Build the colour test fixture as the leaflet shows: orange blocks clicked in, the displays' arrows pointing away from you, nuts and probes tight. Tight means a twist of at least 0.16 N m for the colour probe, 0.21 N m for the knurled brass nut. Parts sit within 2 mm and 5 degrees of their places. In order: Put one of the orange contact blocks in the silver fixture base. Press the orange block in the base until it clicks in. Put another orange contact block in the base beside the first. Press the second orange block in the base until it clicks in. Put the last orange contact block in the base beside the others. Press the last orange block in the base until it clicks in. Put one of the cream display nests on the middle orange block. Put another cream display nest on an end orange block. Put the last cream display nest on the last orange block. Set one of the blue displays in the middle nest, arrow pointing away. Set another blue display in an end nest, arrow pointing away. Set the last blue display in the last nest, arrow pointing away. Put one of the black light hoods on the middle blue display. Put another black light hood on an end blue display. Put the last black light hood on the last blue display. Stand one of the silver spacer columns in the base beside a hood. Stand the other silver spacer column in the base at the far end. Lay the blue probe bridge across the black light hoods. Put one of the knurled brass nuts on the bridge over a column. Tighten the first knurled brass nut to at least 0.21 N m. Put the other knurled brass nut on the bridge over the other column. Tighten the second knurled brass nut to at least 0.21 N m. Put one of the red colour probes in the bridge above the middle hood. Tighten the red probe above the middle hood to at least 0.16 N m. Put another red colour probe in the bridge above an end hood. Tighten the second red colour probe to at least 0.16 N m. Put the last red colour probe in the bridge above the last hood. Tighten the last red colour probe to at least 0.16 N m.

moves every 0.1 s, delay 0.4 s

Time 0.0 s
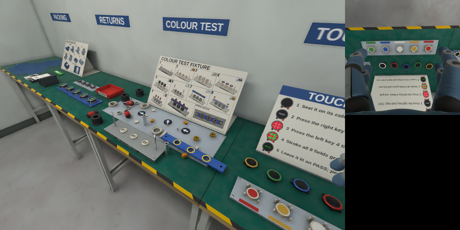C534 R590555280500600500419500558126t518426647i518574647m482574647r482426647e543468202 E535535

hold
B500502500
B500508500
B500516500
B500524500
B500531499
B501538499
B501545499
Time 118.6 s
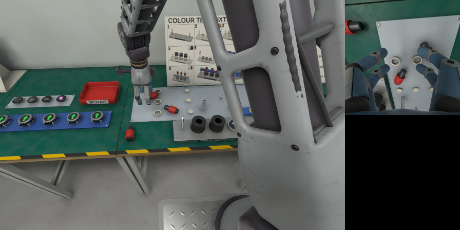C551 R474612377500600499501501600055t518465646i518535647m482535646r482465646e510491315 E496551

R487505556501502500500
R488504552501502500500
R490504546501503501500
R493502533
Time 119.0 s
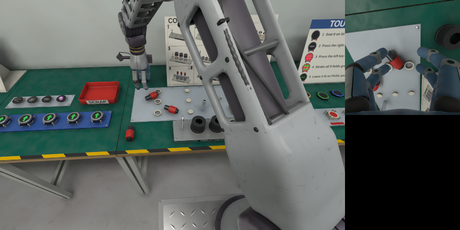C551 R470614399500600499505501600055t518465646i518535647m482535646r482465646e507503327 E496551

R495501521
R497499510501500500500
hold
hold
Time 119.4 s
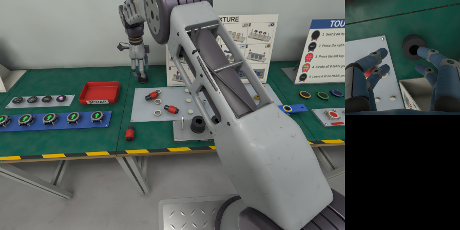C551 R465616422500600499508501600055t518465646i518535647m482535646r482465646e504526340 E496551

hold
R500506500
R500512499
R500518499
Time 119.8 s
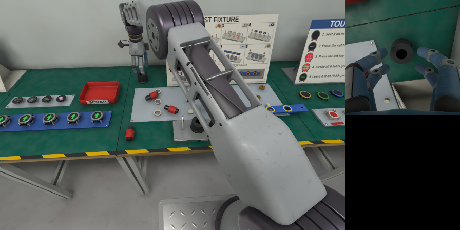C551 R464616427500600500509500600055t518465646i518535647m482535646r482465646e503534343 E496551

R500520499
R500518500
R500511500
R500505500
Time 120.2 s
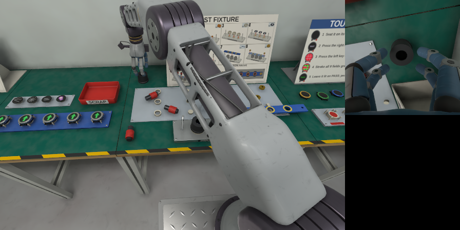C551 R464619427500600500509500600055t518465646i518535647m482535646r482465646e503535343 E496551

hold
R500500500
hold
hold
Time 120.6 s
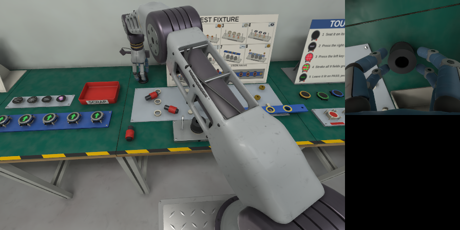C551 R464626427500600500509500600055t518465646i518535647m482535646r482465646e503538344 E496551

hold
Rt500503500i500497500m500497500r500503500
Rt500505500i500495500m500496500r500505500
Rm500495500
Rt500505500i500495500m500496500r500505500
Rt500505500i500495500m500496500r500505500
Rt500505500i500495500m500496500
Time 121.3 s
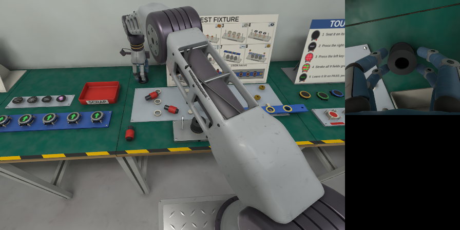C551 R464626427500600500509500600050t518467646i518533647m482533646r482467646e503538344 E496551

Rt500499500i500499500m500501500r500505500
Rt500504499i500493499m500493499r500507499
Rt500510497i500485496m500485496r500514496
Rt500515495i500478493m500479494r500520493
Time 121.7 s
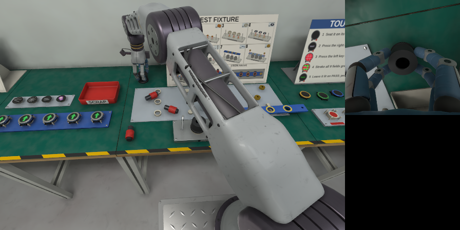C551 R464626427500600500509500600042t518472647i518529647m482530646r482471646e503538344 E496551

Rt500511497i500483495m500484496r500517495
Rt500508498i500487496m500488497r500513496
R500496500
R500490500
R502480499
R505471496500501500500
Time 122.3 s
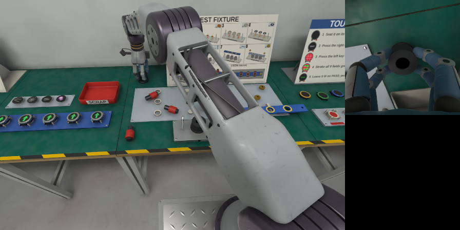C551 R464626427500600500509500600037t519474646i518527646m482528646r482474646e503538344 E496551

R511462491500502500500
R519456485499502500500
R529459478499503500500
R538471471500504500500t499509498i500486496m500487497r500514496
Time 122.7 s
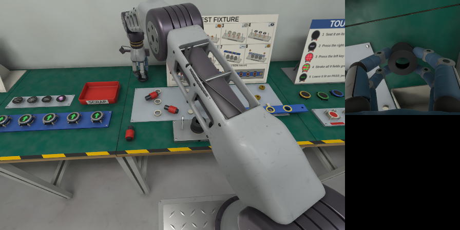C551 R464622427500600500509500600037t519474646i518527646m482528646r482473646e503535343 E496551

R543484466500505499500
R545493463499505499500t499510497i500484495m500485496r500516495
R546498463499505500500t500512496i500482494m500483495r500518494
R547499463500505500500t500513496i500481494m500482495r500519494
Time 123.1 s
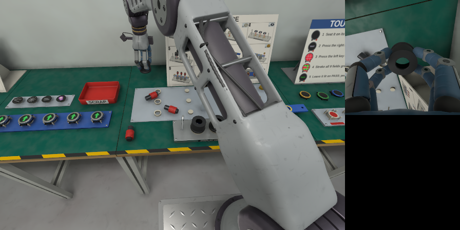C551 R472604420500600500512500599037t519474646i518527646m482528646r482473646e509516337 E496551

R547500463500505499500
R546500463499504499500
R546500464499504500500
R546500464499505500500
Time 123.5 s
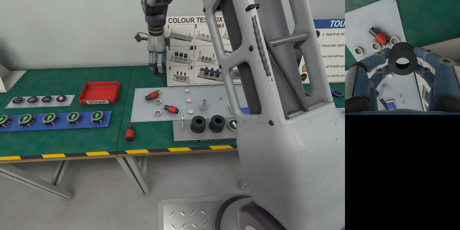C551 R494600402500600501521500598037t519474646i518527646m482528646r482474646e523491321 E496551

R547500463499505499500
R547500463500505499500
R546499464500505500500
R546499464499505500500
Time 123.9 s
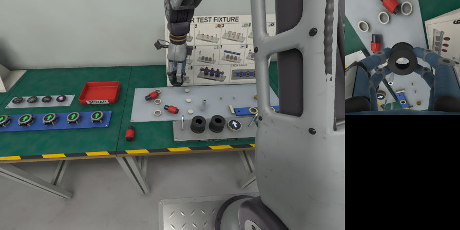C551 R514600386500600500527500596037t519474646i518527646m482528646r482474646e534480310 E496551

R547500464499505499500
R547500463500505499500
R546501463500505499500
R546501463499505499500
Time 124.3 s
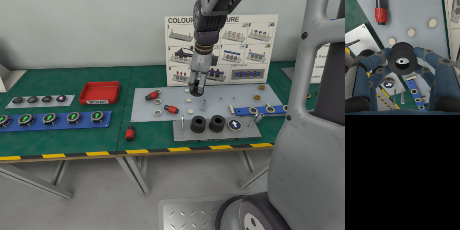C551 R532600371500600501534499594037t519474646i518527646m482528646r482474646e541474301 E496551

R541508468499504499500
R532518475500504499500
R520523484
R509520493
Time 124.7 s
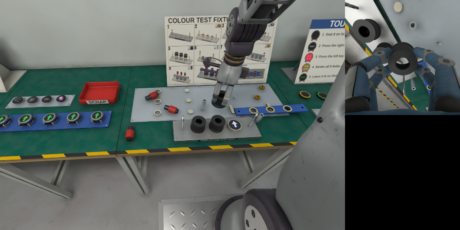C551 R552600355500600501541499591037t519474646i518527646m482528646r482474646e549468289 E496551

R503513499t499510498i501484496m501485496r501516496
R500506500t499508498i501487497m501488497r501513497
Ri501487497m501488497r501513497
Ri501487497m501488497r501513497
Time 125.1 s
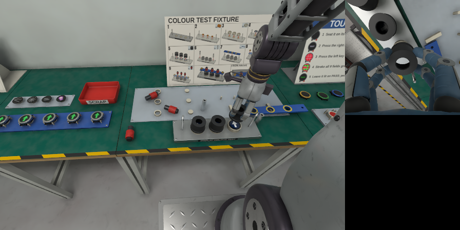C551 R566606343500600500546499589037t519474646i518527646m482528646r482474646e554468287 E496551

Rm501488497r501513497
hold
hold
R500505499500500501500
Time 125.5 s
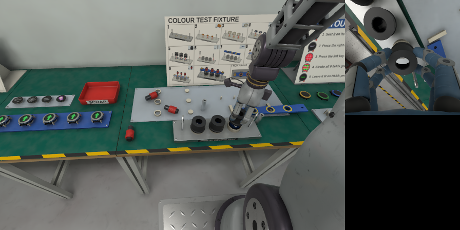C551 R566610343501600500546499589037t519474646i518527646m482528646r482473646e555469290 E496551

R500511498
R500515499
R499514499
R499512500
R500509500
R500505500
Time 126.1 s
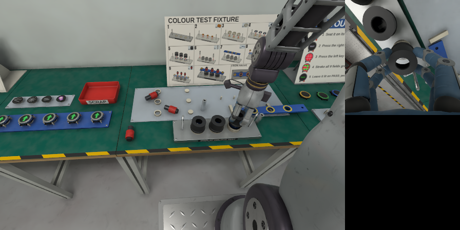C551 R566612343500600500546500589037t519474646i518527646m482528646r482473646e556470292 E496551

R499501499
R500500499
hold
hold
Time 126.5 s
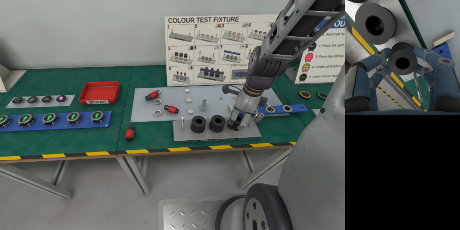C551 R566618342500600500546500589037t519474646i518527646m482528646r482473646e556472297 E496551

Rt500506498i501490497m501491498r501510497
Rt500502499i500497499m500497499r500503499
Rt500499500i500501500m500501500r500499500
hold
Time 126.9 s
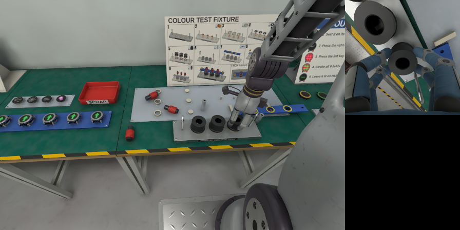C551 R566618342500600500546500589039t519473646i518527646m482528646r482472646e557472297 E496551

Rt500499500i500501500m500501500
Rt500499500i500501500r500499500
Rt500497500i500503500m500503500r500497500
Rt500493500i500507500m500507500r500493500
hold
Ri500504500m500503500r500496500
hold
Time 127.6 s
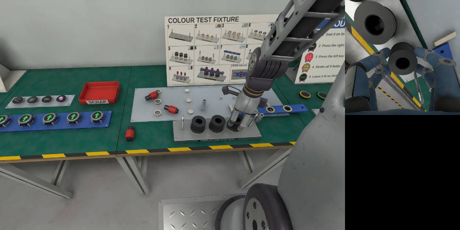C551 R566618342500600500546500589042t519471646i518529647m482530646r482471646e557472297 E496551

hold
R500495500
R500488500t500501500i500498500m500499500r500501500
R501480500t500505500i500495500m500495500r500505500
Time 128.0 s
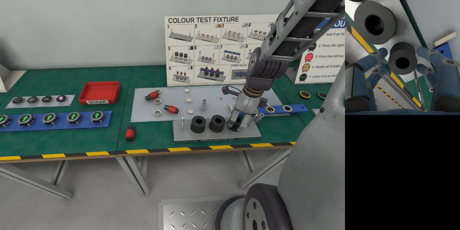C551 R566618342500600500546500589054t519465646i518535647m482536646r482465646e557472297 E496551

R503474501t500508500i500492500m500492500r500508500
R509467502t500510500i500489500m500489500r500511500
R518465505t500504500i500497500m500496500r500503500
R532477508499499500500t500504499i500493498m500494499r500507498
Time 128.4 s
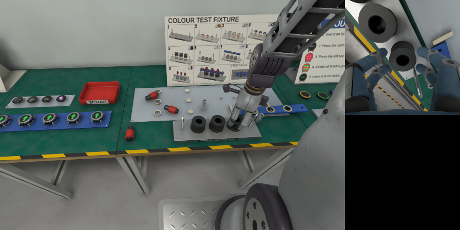C551 R566614342500600500546500589053t519465646i518534647m482535646r482465646e556471295 E496551

R545492511t500501500i500499500m500500501r500501500
R551500512500498500500t500504500i500496500m500497500r500504500
R550503511i500498501m500497501r500502501
R538515509i500495499m500494499r500505499
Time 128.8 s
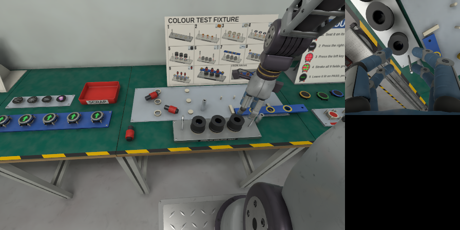C551 R575600344500600500545500589036t519474646i518526646m482526646r482474646e557467284 E496551

R524525506500499499500t500508498i500487496m500486496r500513496
R512523503t500501500i500500501m500499500r500500501
R505515500t500503499i500496499m500495499r500504499
R501507500t500496501i500506502m500506502r500494502
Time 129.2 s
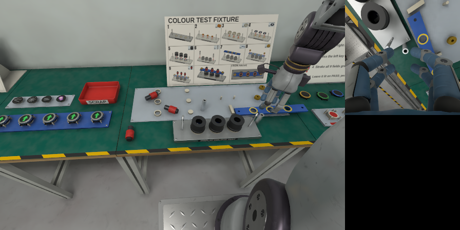C551 R595603348499600500543500590028t519478646i518522646m482522646r482478646e566470291 E496551

Rr500496501
R500500500
hold
hold
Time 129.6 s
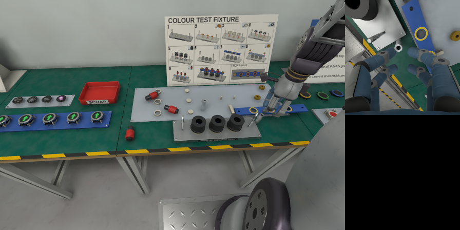C551 R598610349500600500543500590020t519481645i518517645m482517645r482483645e570473296 E496551

hold
R499505498
R499511496
R499517495
R499520495
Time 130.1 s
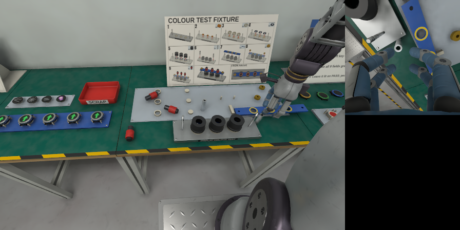C551 R598610349500600500543500590027t519478646i518521646m482521646r482479646e570473296 E496551

R499517497
R500511499
R500505500
R500502500
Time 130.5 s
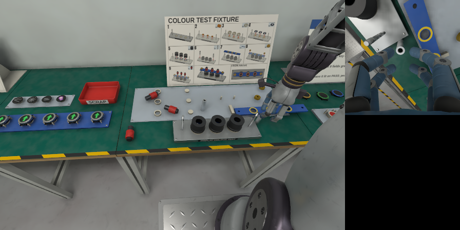C551 R597616347500600500543500590027t519478646i518521646m482521646r482479646e572476299 E496551

hold
R500500500
hold
hold
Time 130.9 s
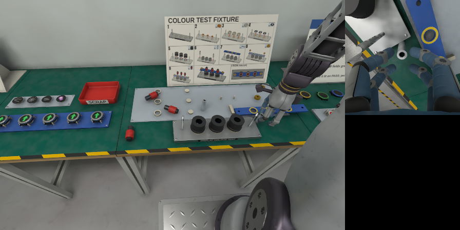C551 R597620347500600500543500590027t519478646i518521646m482521646r482479646e573477302 E496551

Rt500502500i500497500m500497500r500503500
Rt500506500i500494500m500494500r500507500
Rt500509500i500490500m500491500r500510500
Rt500506500i500495500m500496500r500505500
Rt500501500i500499500m500496500r500505500
Rt500502499i500496498m500498499r500503499
Rt500506498i500489496m500491497r500509497
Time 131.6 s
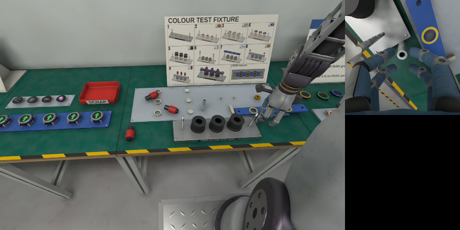C551 R597620347500600500543500590023t519480646i518519646m482519646r482481646e573477302 E496551

Rt500511496i500483493m500486494r500513494
Rt500512495i500483493m500487494r500513494
Rt500512495i500483493m500490495
R500496500t500510496i500486494m500494497r500507497
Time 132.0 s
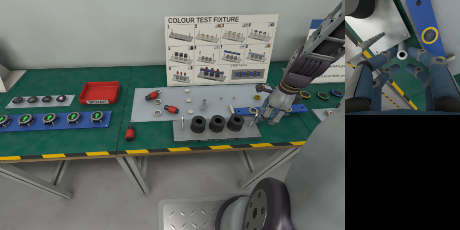C551 R597619347500600500543500590015t519484646i518515647m482513646r482489646e573477302 E496551

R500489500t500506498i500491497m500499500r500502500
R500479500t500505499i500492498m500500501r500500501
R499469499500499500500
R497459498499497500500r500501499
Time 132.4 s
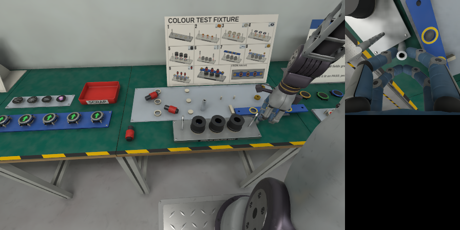C551 R597619347500600500543500590012t519485646i518514646m482506643r482494644e573477301 E496551

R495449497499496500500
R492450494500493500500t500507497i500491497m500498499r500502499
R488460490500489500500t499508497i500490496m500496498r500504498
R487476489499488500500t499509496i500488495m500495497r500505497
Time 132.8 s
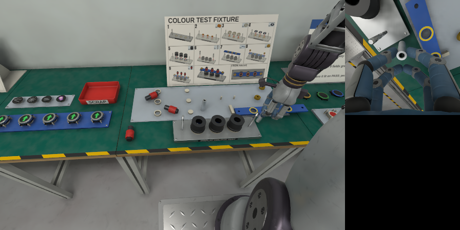C551 R597611347500600500542500591013t519485647i518514647m482508645r482493645e570473295 E496551

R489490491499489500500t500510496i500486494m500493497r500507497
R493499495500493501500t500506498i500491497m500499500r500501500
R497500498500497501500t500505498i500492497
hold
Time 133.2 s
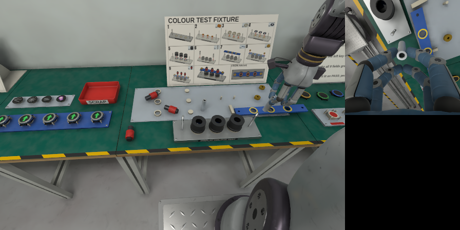C551 R593589344501600500530500596013t518485647i518514647m482507644r482494644e560465278 E496551

R500500500
Rm500499499
R497501500
R492502502
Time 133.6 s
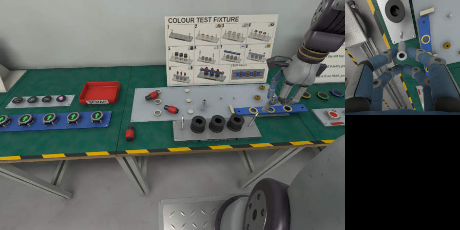C551 R590588342500600500521500598013t518485647i518514647m482507644r482494644e559465276 E496551

R490505502500500499500
R492507501
R495508501
R498508500
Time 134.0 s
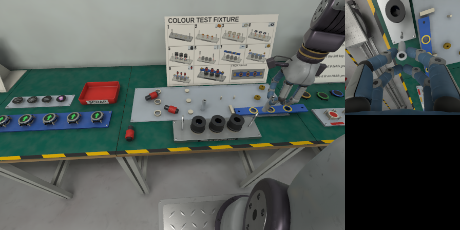C551 R590588342500600500521500598013t518485647i518514647m482508644r482494644e559465276 E496551

R500510500
R500514500
R500519500
R500522500
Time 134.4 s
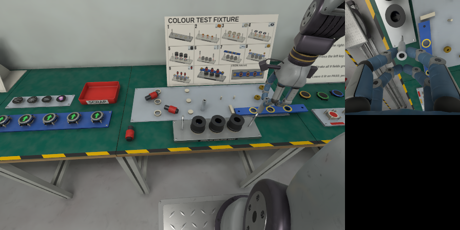C551 R586592342501600500521500598013t518485647i518514647m482508644r482494644e558465278 E496551

R500524500
R500525500
R500524500i499492498
R500523500i499492498
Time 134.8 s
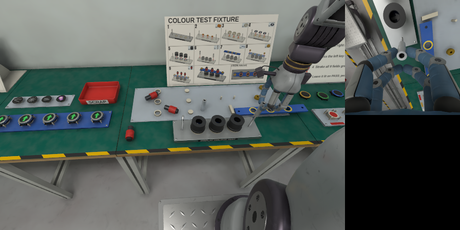C551 R586598342501600500521500598013t518485647i518514647m482508644r482494644e561467284 E496551

R500519500i499492497
R500514500i499492497
R500508500t500503499i499496499m500499500r500501500
Rt500501500i500500501m500499500r500501500
